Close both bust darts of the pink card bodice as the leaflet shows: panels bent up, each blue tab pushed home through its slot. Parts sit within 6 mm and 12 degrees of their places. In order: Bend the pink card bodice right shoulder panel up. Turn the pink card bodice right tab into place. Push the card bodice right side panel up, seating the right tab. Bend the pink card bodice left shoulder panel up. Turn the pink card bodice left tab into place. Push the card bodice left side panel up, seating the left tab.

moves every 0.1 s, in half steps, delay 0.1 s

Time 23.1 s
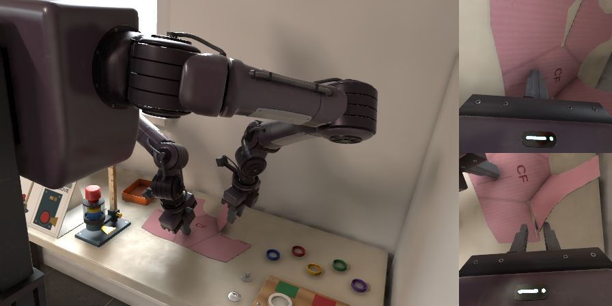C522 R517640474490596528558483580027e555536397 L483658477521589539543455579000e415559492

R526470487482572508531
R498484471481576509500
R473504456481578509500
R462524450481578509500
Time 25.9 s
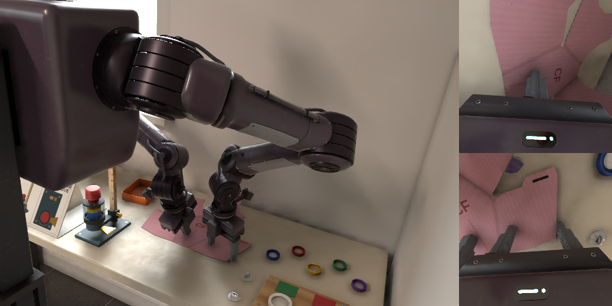C522 R510658458505599514576506435074e550551401 L483658477521589539543455578000e415559492

R493488508514508504500
R493484508509510508500
R492478509506510510500
R492474509504508514500
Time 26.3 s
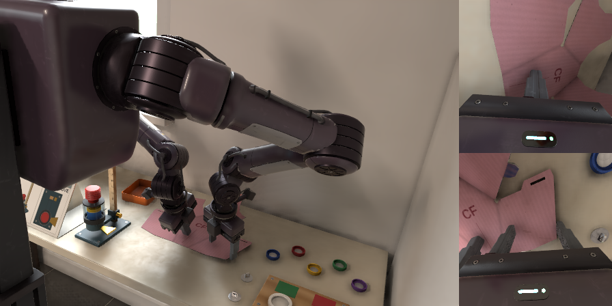C522 R511656459505598521571512431074e552550396 L483658477521589539543455579000e415559492

R490476508504502516500
R490478508504498516500
R489474510502498517500
R487470513500500516500
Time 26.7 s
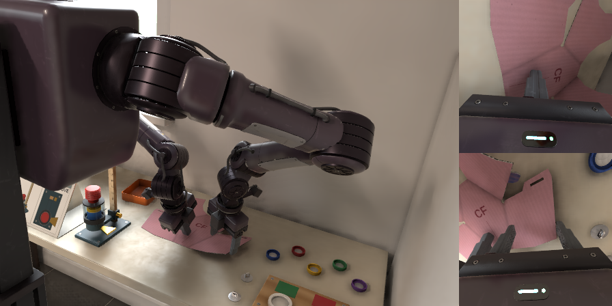C522 R510651459495597522568519429074e553548392 L483658477521589539543455579000e415559492

R485466517503502515500
R482462522506504513500
R483462529510504511500
R486464531514504508500
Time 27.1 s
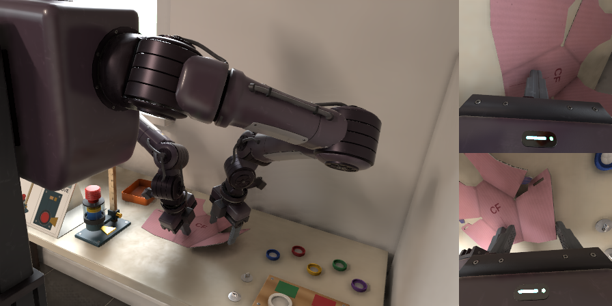C522 R508643462486596523564527428073e554545390 L483658477521589539543455578000e415559492

R489470526516504509500
R487474518513500510500
R488480512509500508500
R489484510509500505500
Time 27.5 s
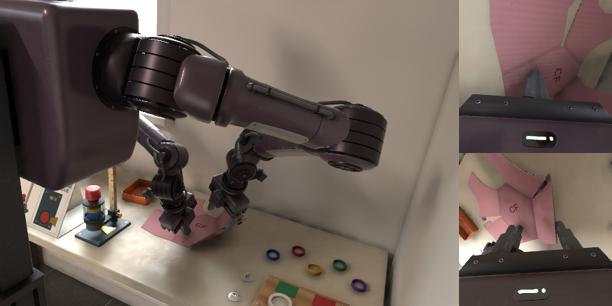C522 R506638467481593532561536430073e555543386 L483658477521589539543455579000e415559492

R489488510505500503500
R490492508
R491494507
R495496504 L496514500
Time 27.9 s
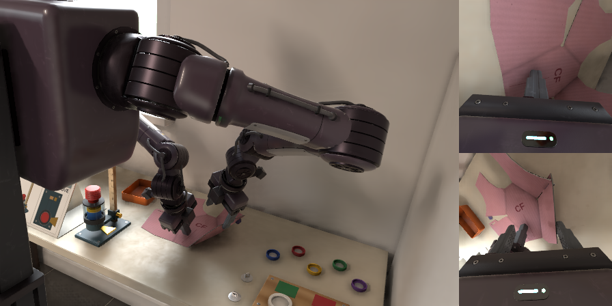C522 R505635468479591535560540431073e555543385 L483658477521589539543455579000e415559492

R505496496e502488497 L497504498
R514498488e503488483 L497492498
R513498487 L497490498
L497492498
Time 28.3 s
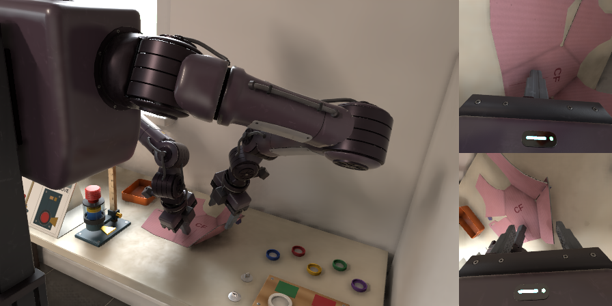C522 R506635468479591535560540431073e556542384 L483657477521590539543456579000e415559492

R499498495
hold
hold
hold
R497492494500500500460 L492486498500518504540
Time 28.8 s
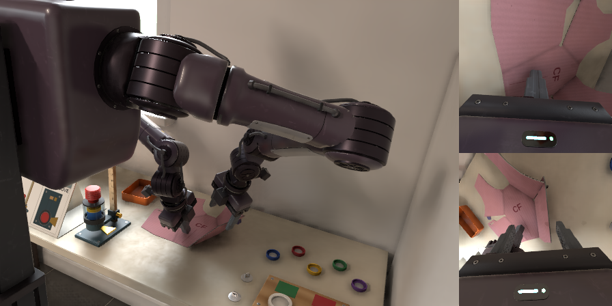C522 R507635466479591535560541431073e556541382 L483657477521590539543456579000e415558493

R494484490500500500460 L488474497499540509540
R489476487502508501460 L484470500499560513540e487438534
R480472486503516502500 L483468502498572515540e488426532
R468476488504522505500 L485466505497578517540
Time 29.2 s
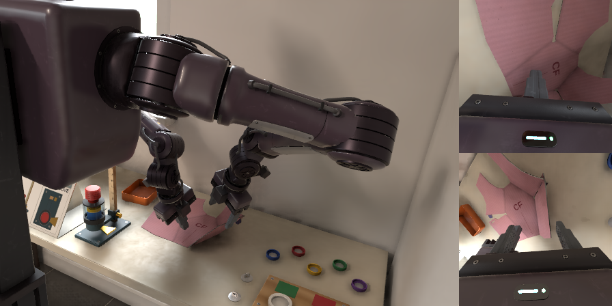C522 R506632464479591536558541430073e556540380 L481652477525592532566460564000e413550497

R456484492504528505460 L485466510497580517540
R448500502505528503460 L486466515499580518540
R445512511507528504468 L487468522499580518540e495434509
R448526513506528506500 L488472528498578520539e500442504
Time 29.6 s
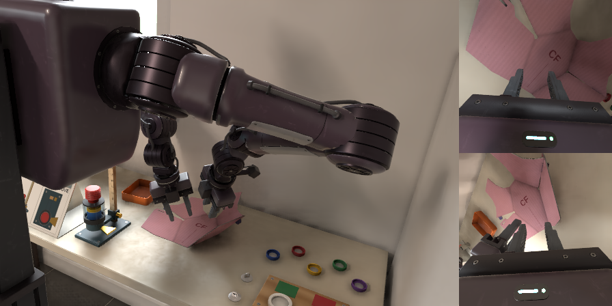C522 R497629463484589543542545422032e556542380 L478645479526595515595472514051e409534503

R455536518504528505500 L491474532498580520500e495466504
R466544522505528503500e482544543 L492478533497580517500
R474546524507530504500e481540535 L495482536497578517500
R482546522507528504500 L496488539499580518500
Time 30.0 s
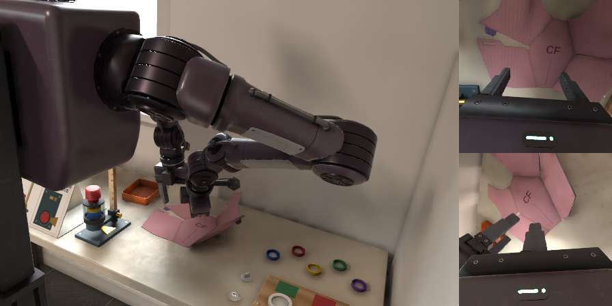C522 R488637468491587549523550416000e553551388 L476639486517599499588485456090e408524504

R491546520504528505500 L497494537499580518500e537500485
R496540519504524505500 L498500536499578518500e537522485
R498534515505518503500 L497508533497574517500e543530481
R498526511504510500500 L497514524498550511500e534530485
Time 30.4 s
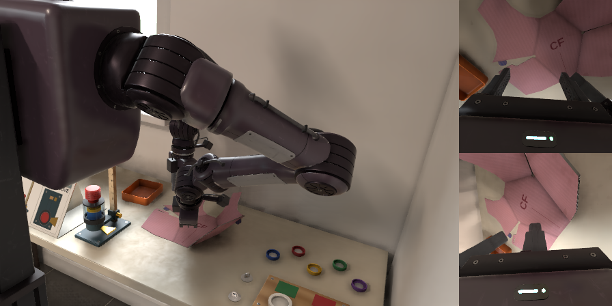C522 R486647473499585553503553415000e548559394 L476638495500600493549494413090e416522500

R499518506 L499518513500520504500e519528491
R498508503500500500500 L499514506502506501500e508524495
R497504501 L496506502e503516499
Le498508499
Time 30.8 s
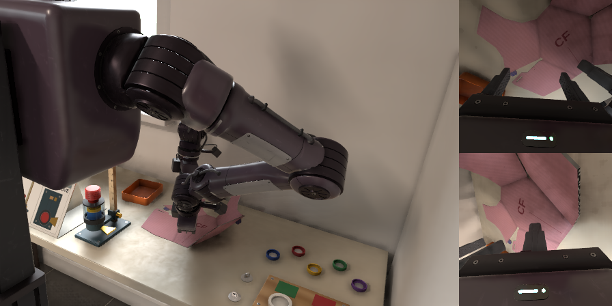C522 R486651475501584555499555416000e547562395 L476641499493599493527495404090e421528498

L498500499
hold
hold
R501514503 L497504501
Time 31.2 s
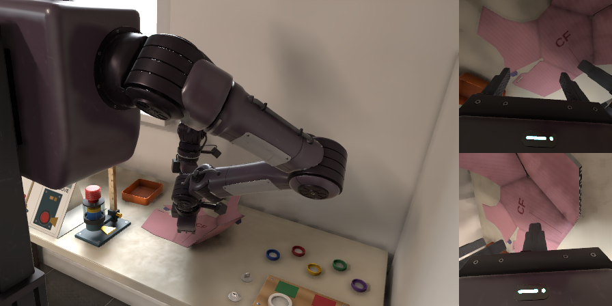C522 R486651475501584554499554416000e547562395 L476642499493600493527495404090e420529498

R501528505 L498510499
R501532505 L497512498
R501528503 L497514498
R500520500 L498516499
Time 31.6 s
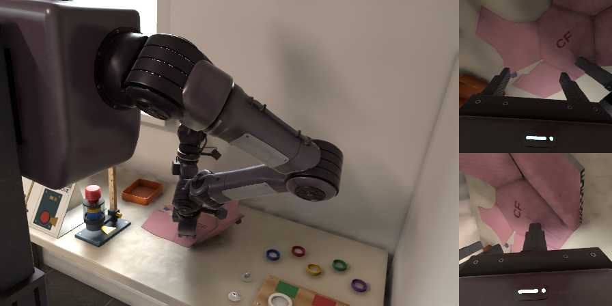C522 R486656476501584554499554416000e545564397 L476644499493600493527495404090e421530498

R501518498 L498516499
R507518492 L497516501
R515518483 L497518501
R525518473 L499516502
